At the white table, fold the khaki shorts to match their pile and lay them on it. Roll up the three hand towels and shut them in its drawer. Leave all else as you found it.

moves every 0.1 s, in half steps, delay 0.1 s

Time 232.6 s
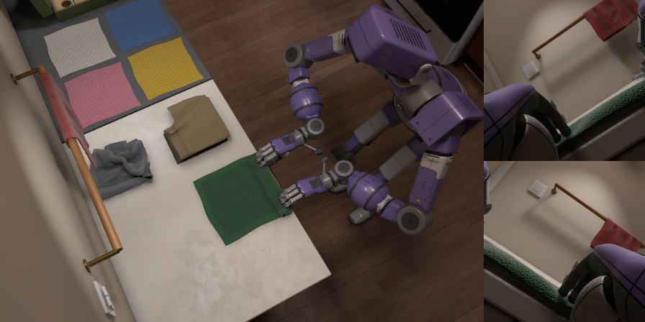C564 R523904442433564461444423471040t515519625i521575625m504575625r488575622e556873539 L542904407430563467556577530040t515481625i521426626m504426626r487425621e642874379

R512506504493500514500 L512506507493500514500e502508506
R514504507495500511500 L514506507495500511500
R516504509497500507500 L516504509496500508500i500501500
R513502508498500504500i500498500 L514502507
R511502505 L511502505498500501500m500502499
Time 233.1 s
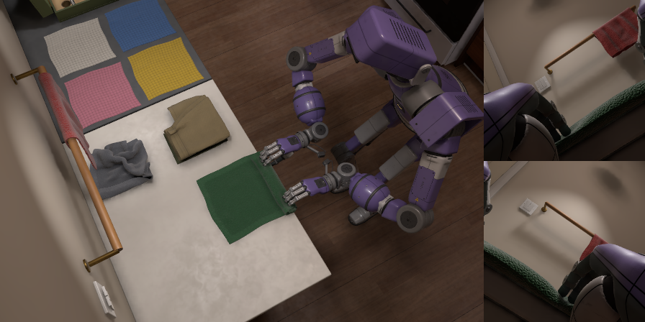C564 R527904443427554458452416475040t515519625i521575625m504575625r488575622e558875540 L545905409424553464547584525040t515481625i521426626m504426626r487425621e643876381

R507502503 L507502503
Li500500499
hold
hold
R498498501t500503500i500497500m500497500r500497500 L497498499t500497500i500502500m500503500r500502500
R497496499t500506500i500494500m500495500r500494500 L497496499t500494500i500503501m500505500r500505500
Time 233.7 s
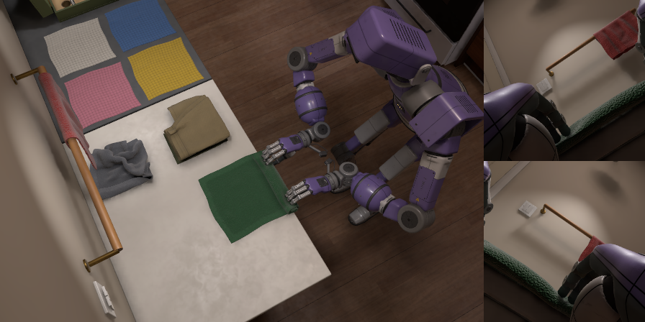C564 R528904444427553458453415475039t515520625i521573626m504574625r488575622e559875540 L546904409424553464547585525039t515480625i521426625m504426625r487425621e644876381

R497496499m500495500 L497496499i500503501
R499496498t500506500i500494500m500495500r500494500 L499496498t500495500i500504500m500505500r500505500
R499496498t500505500i500494500m500495500r500494500 L499496498t500495500i500506500m500505500r500505500
R497496499t500505500i500493500m500495500r500494500 L497496499t500495500i500506500m500505500r500505500
R497496499t500505500i500493500m500494500r500494499 L497496499t500495500i500505500m500506500r500505500
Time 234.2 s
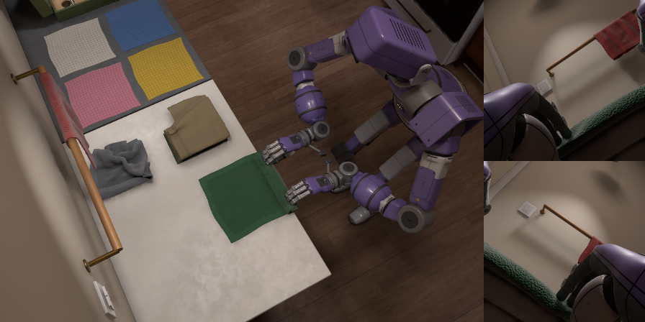C564 R527903444427553458453415475024t515528625i521567626m504568626r487567622e558875540 L545903409424553464547585525026t515473625i521432626m504432626r487432622e643875380

R497496499t500505499i500492499m500494499r500493499 L497496499t500495500i500506500m500506500r500505500
R499496498t500505499i500492499m500494499r500494499 L499496498t500495500i500506500m500506500r500505500
R499496498t500505500i500492499m500494500r500495500 L499496498t500495500i500506500m500507499r500505500
R499496498i500493499m500495500r500495500 L499496498t500495500i500507500m500507499r500506500
R497496499t500505500i500492499m500494500r500495500 L497496499t500494499i500508499m500507499r500506500
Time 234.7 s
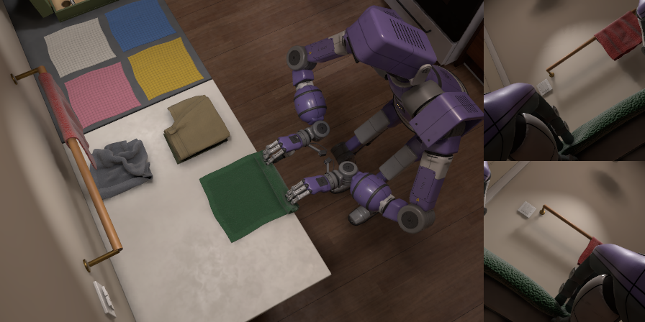C564 R527902443427553458453415475012t515533625i521559626m504561626r487559622e558875540 L545902409424553464547585525012t515466625i521439626m504439626r487439622e643875380

R497496499t500507499i500492499m500493499r500494500 L497496499t500494499i500508499m500507499r500506500
R497496499t500504499i499494499m500493499r500494500 L497496499t500493499i500509499m500507499r500506499
Rt500503499i499497499m500493499r500494500 L499496498t500498499i500509499m500508499r501507499
R497498499m500492499r500493499 L499496498i500510498m501508499r501506499
R497498499m500492499 Li500504498m501509498r500506500
